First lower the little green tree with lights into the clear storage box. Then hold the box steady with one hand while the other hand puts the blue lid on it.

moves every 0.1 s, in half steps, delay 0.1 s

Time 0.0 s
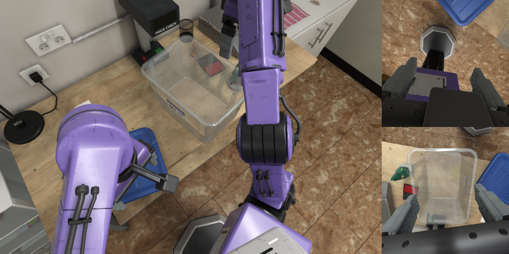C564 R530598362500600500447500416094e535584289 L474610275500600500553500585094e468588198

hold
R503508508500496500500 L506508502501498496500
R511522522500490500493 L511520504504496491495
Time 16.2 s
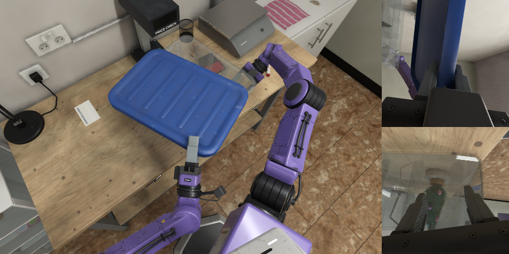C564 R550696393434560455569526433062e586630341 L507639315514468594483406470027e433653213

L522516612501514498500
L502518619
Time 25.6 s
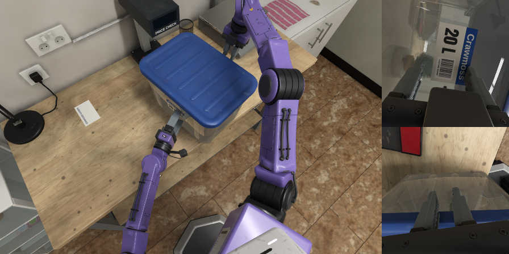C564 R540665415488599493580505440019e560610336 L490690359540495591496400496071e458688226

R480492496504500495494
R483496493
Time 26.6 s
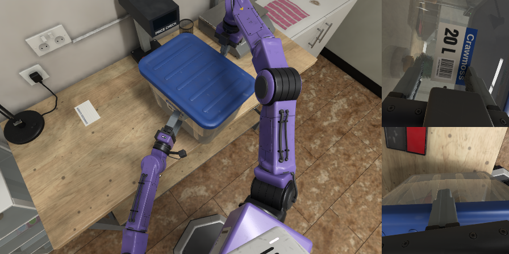C564 R535663414492600497579504439000e556606334 L490690359540494591496400495072e458688225

R510488508
R513466512
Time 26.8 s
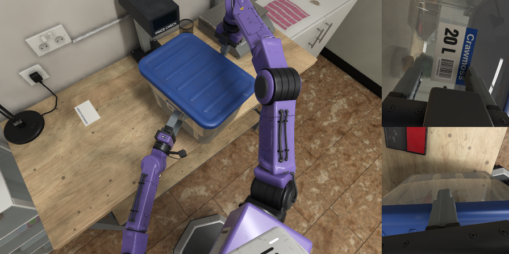C564 R535663415491600496579504439000e556607334 L490690359540494591496400495072e458688225

R510446508
R492428493
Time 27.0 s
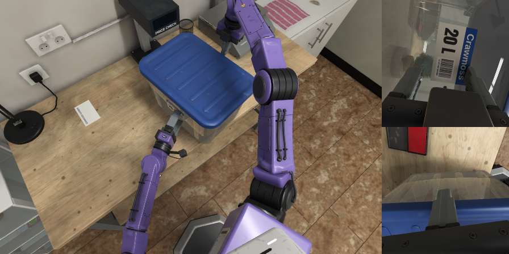C564 R536659416491599496579505439000e556608336 L490690359540494591496400496072e458688226

R470426473 L502500501500500500500
R443446449
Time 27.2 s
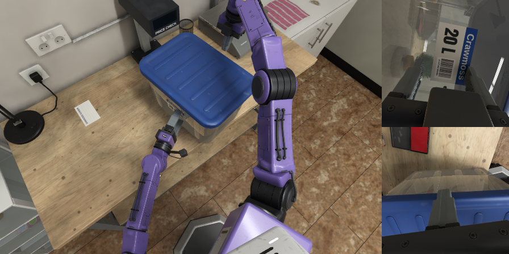C564 R535652415491599495579505439000e555609336 L491690359540494591496400496072e458688226

R425472433
R415490423
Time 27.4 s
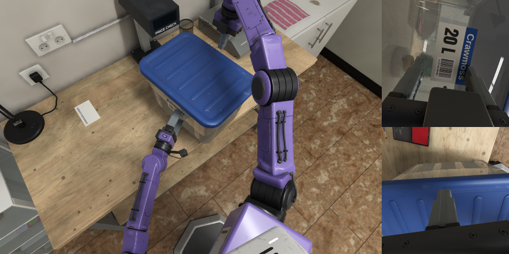C564 R530648410491599495579505439000e554605333 L491690359541494591496400495072e459688226

R413496422e479448440
R411496421
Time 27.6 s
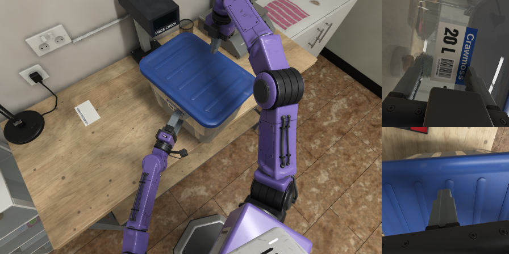C564 R521647403491599496579505439000e553599327 L491690359540494591496400496072e459688226

R412498424 L500500500
R416504425
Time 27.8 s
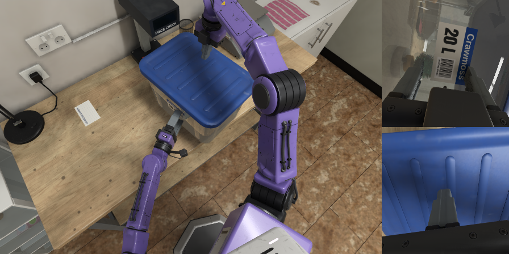C564 R513647396491599496579505439000e550595322 L491690359540494591496400496072e459688226

R424514433
R450528454
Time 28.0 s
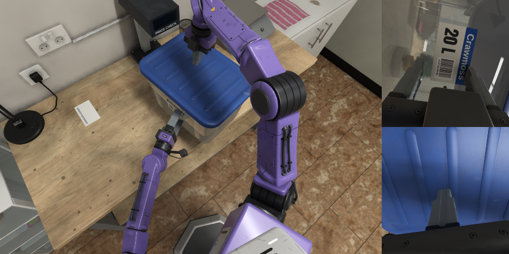C564 R505647389491599496579505439000e548592317 L491690359540494591496400496072e459688226

R477542478e507498499
R494542493e513504510
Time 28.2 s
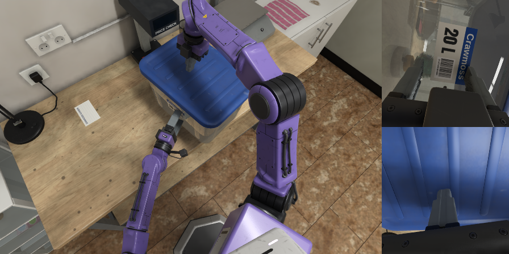C564 R501650385491599496579504439000e547591314 L491690359540494591496400496072e459688226

R500536500 L501500503
R502528501
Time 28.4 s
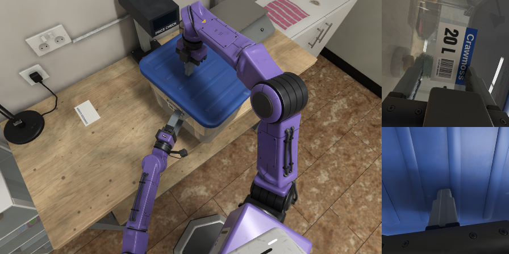C564 R500654384491599495579504439000e548591315 L491690359540494591496400496072e459688226

R500522500
R500514500
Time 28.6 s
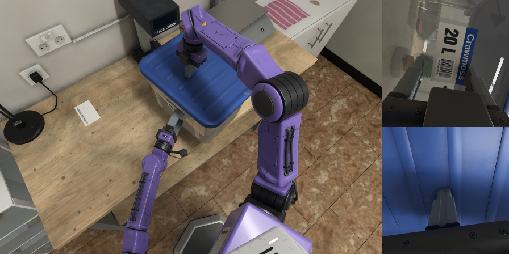C564 R500656384491599495579505439000e549591316 L491690360540494591496400496072e459688226

hold
hold
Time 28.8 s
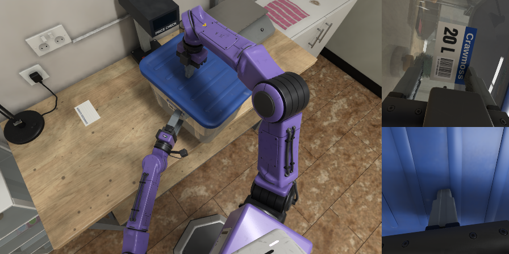C564 R500657384490599496579505439000e549591316 L491689359540494591496400495072e459688226

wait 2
L499502502
L499504504
hold
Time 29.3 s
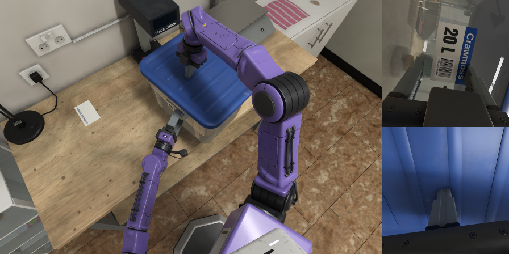C564 R500657384491599496579505439000e549591316 L491690359540494591496400496072e459688226

L499502504
hold
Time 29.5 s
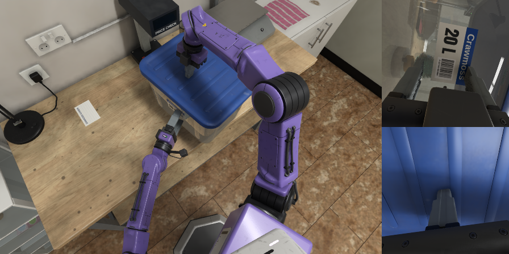C564 R500657384491599496579505439000e549591316 L491690360540494591496400496072e459688226

hold
R500516500
R500524500
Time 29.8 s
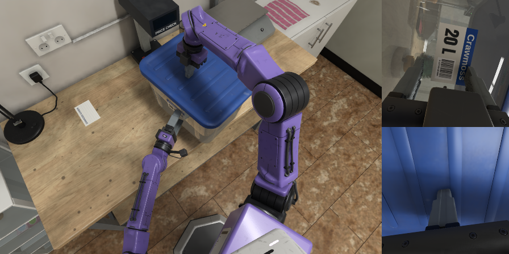C564 R500657384491599496579505439000e549591316 L491690360540494591496400495072e459688226

R500528500
R500530500e508506512 L500502504
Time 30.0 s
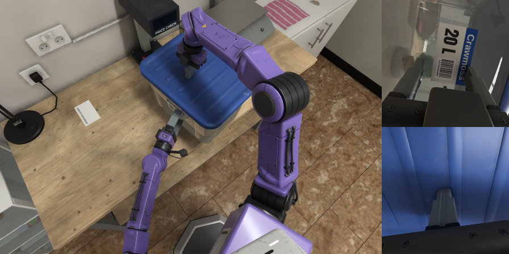C564 R500658384490599496579505439000e549591316 L491690360540494591496400495072e459688226

R500532500e514506514 L500502504
R500534500e515508517
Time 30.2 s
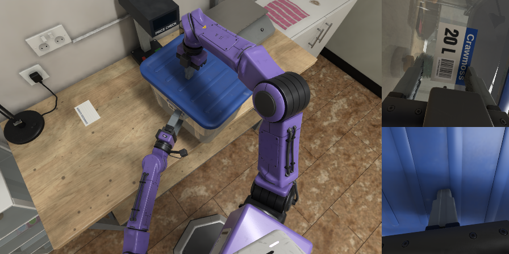C564 R500659384490599497579506439000e549591316 L491690360540494591496400495072e459688227

hold
hold
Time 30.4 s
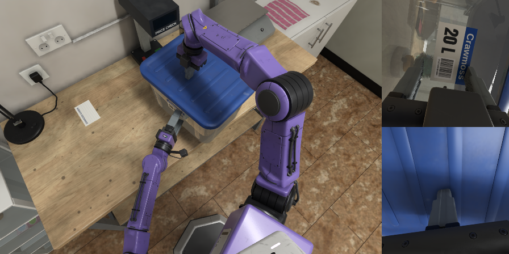C564 R500659384490599498579507440000e551591317 L491690359540494591496400495072e460688227

hold
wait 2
L498506510
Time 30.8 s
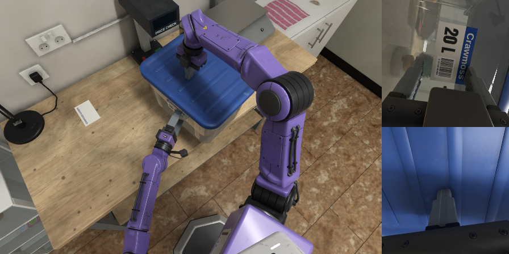C564 R500659384490600498579507440000e551592317 L491690359540494591496400495072e460688227

hold
hold
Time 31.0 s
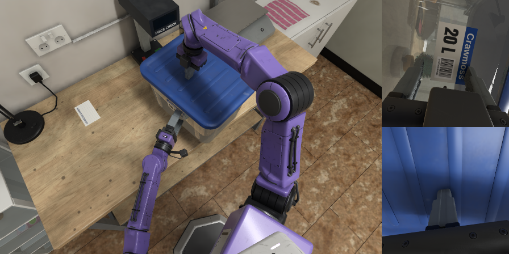C564 R500659384490600498579507440000e551592317 L491690359540494591496400495072e460688227

hold
R500530500
R500516500
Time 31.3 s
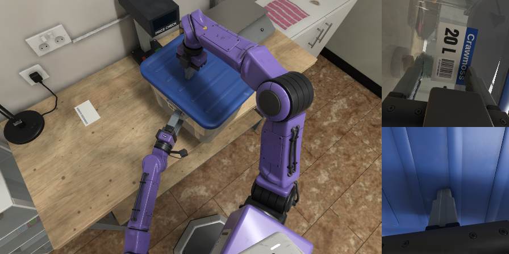C564 R500659384490600498579507440000e551592317 L491690360540494591496400495072e460688227

R500496500 L497504507
R500464500 L493502501
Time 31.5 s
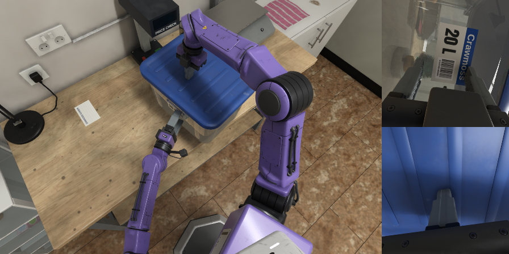C564 R500659384491600497579506440000e551592317 L491690360541494591496400495072e460688227

R503428497 L488498493
R518406481 L478494474
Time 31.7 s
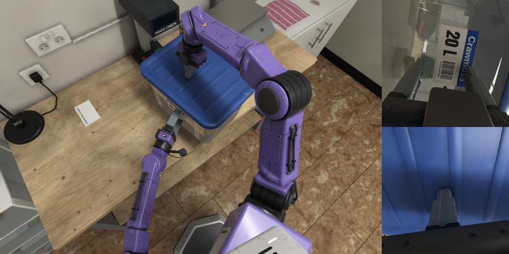C564 R500655385491599496579505439000e551592317 L490690360540494591496400496072e460688227

R535408462500500500540 L464490460
R551426449500500500540e525464439 L457490452
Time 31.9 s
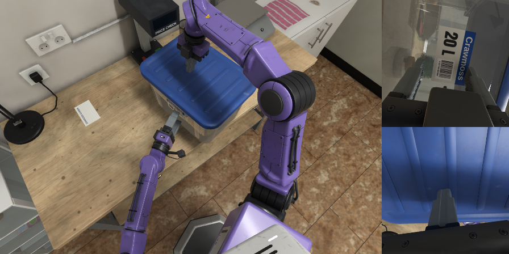C564 R502646383490599495579505439000e552590315 L488690358540494591496400496072e457688225

R556448447500500500540e491460415 L458490455
R549464457500500500534e469468416 L464494462
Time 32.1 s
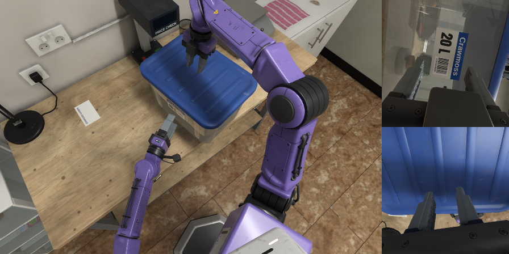C564 R507639378490599496579505439046e555587310 L484689353540494591496400496072e452688221

R534476468e463480436 L471494471
R517488483e477492465 L481498482
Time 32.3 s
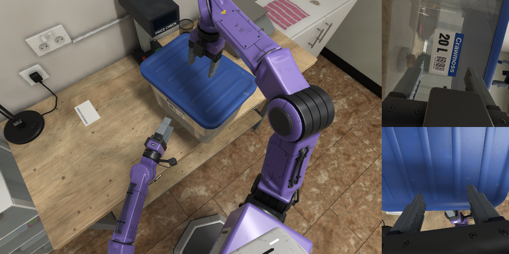C564 R512636374490599496579506439070e553584302 L480688350540494591496400496072e448688217

R509496495e488498487
hold
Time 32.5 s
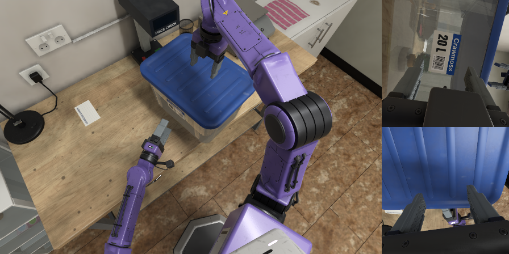C564 R513635372490599496579506439070e550583297 L478688348540494591496400496072e446688215

R502502501
hold
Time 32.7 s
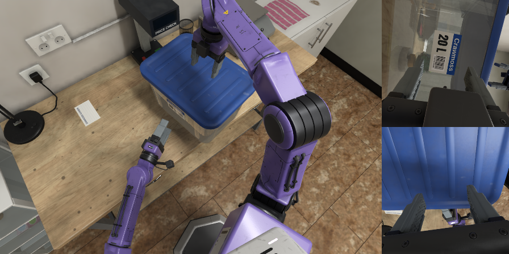C564 R513635373490599496579505439070e550583297 L479688348540494591496400496072e446688215

R499500497
hold
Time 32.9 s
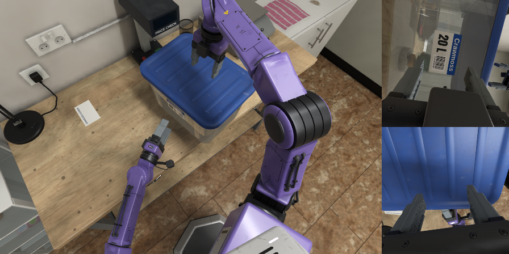C564 R513635373490599496579505439070e550583297 L479688348540494591496400496072e446688215

hold
L501498498
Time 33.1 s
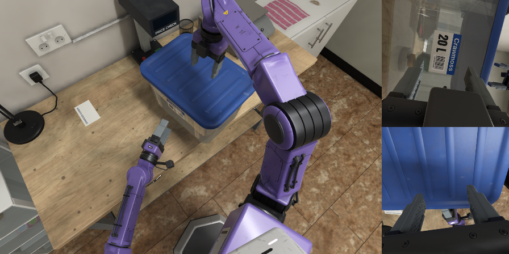C564 R513635372490599496579505439070e550583297 L479688348540494591496400496072e446688215

R501502503 L501498496
R501502503 L500496494
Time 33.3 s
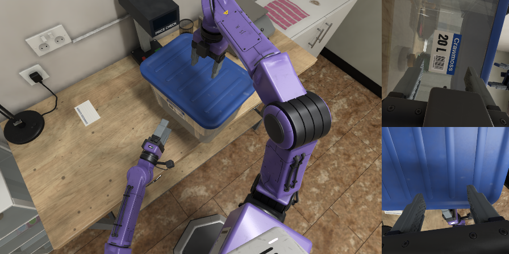C564 R513635373490599496579505439070e550583297 L479688348540494591496400496072e446688215

hold
R500502500
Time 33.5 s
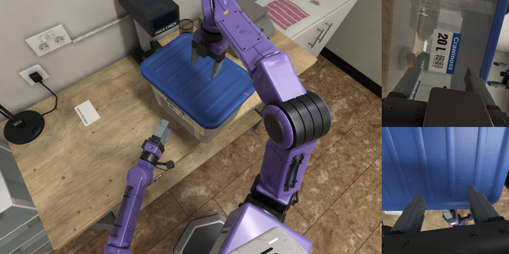C564 R513636373490599496579505439070e550583297 L479687347540494591496400496072e445688214

hold
hold
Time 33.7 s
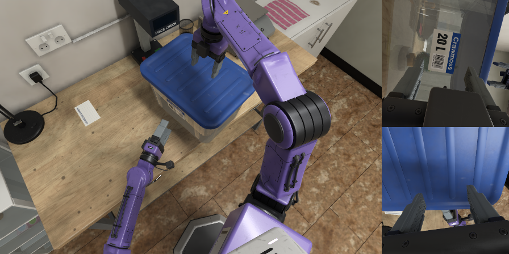C564 R513636373490599496579505439070e550583297 L479687347540494591496400496072e445688214

hold
hold
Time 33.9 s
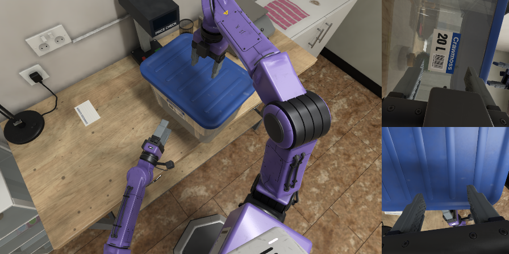C564 R513636373490599496579505439070e550583297 L479687347540494591496400496072e445688214

hold
hold
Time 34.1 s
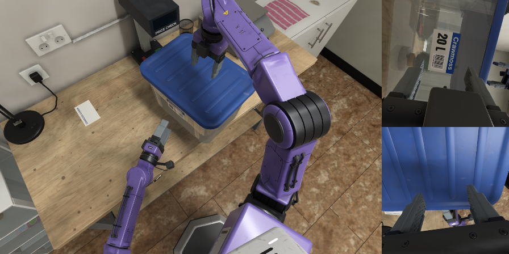C564 R513636373490599496579505439070e550583297 L479687347540494591496400496072e445688214

hold
hold
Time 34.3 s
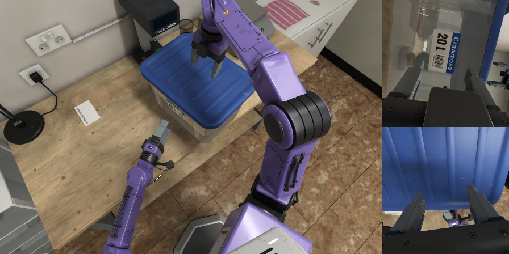C564 R513636373490599496579505439070e550583297 L479687347540494591496400496072e445688214

hold
hold
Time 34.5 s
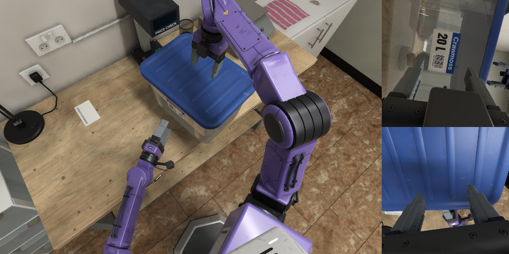C564 R513636373490599496579505439070e550583297 L479687347540494591496400496072e445688214

done
